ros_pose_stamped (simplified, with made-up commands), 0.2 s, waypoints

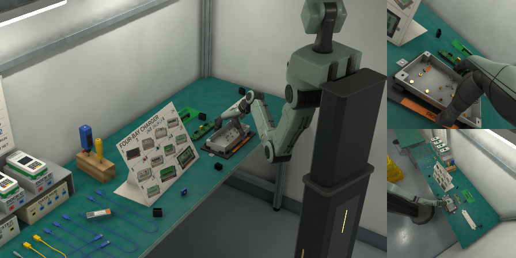R 651 -150 42, -1 0 -100, 94 33 -1, 115, tips 20 -21 142, 27 128 148, 5 129 148, -17 129 144. Base. Camera -993 1283 1428, 68 -50 -53, -59 -81 0
pose: {position: {x: 0.6510, y: -0.1496, z: 0.0422}, orientation: {x: -0.577, y: -0.816, z: 0.004, w: 0.004}}
gripper: {position: 0.1152}
thumb: {thumb_x: 0.0196, thumb_y: -0.0214, thumb_z: 0.1421}
index: {index_x: 0.0275, index_y: 0.1276, index_z: 0.1475}
middle: {middle_x: 0.0054, middle_y: 0.1293, middle_z: 0.1483}
ring: {ring_x: -0.0166, ring_y: 0.1286, ring_z: 0.1438}
base: {forward: 0.0000, left: 0.0000, turn_left: 0.000}

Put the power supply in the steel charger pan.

pose: {position: {x: 0.6508, y: -0.1495, z: 0.0637}, orientation: {x: -0.577, y: -0.816, z: 0.003, w: 0.004}}
thumb: {thumb_x: 0.0196, thumb_y: -0.0199, thumb_z: 0.1441}
index: {index_x: 0.0275, index_y: 0.1306, index_z: 0.1465}
middle: {middle_x: 0.0057, middle_y: 0.1318, middle_z: 0.1477}
ring: {ring_x: -0.0165, ring_y: 0.1319, ring_z: 0.1424}
base: {forward: -0.0003, left: 0.0000, turn_left: 0.000}
